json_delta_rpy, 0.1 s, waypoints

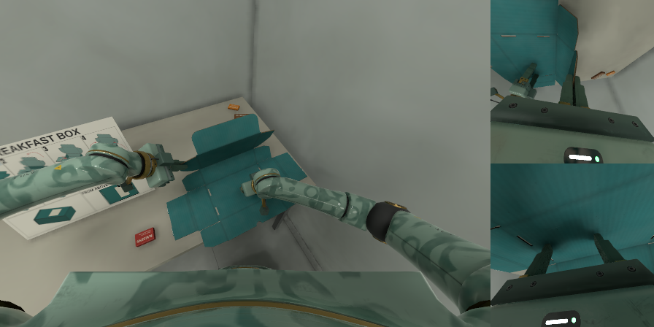R 441 -28 18, 44 18 -88, -37 93 1, 80. L 431 205 175, 52 -38 -76, 83 42 36, 2. Base. Head 0 54. Camera 128 1 611, 58 0 -81, 0 -100 0

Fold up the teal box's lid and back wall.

{"right": {"position": {"x": -1.9, "y": -1.1, "z": -13.2}, "rotation": {"roll": 1.0, "pitch": 2.1, "yaw": -0.4}}, "left": {"position": {"x": -21.0, "y": -11.9, "z": -0.6}, "rotation": {"roll": 2.8, "pitch": -4.5, "yaw": -0.6}, "grip": 0.00}, "head": {"pan": 0.6, "tilt": -0.4}}
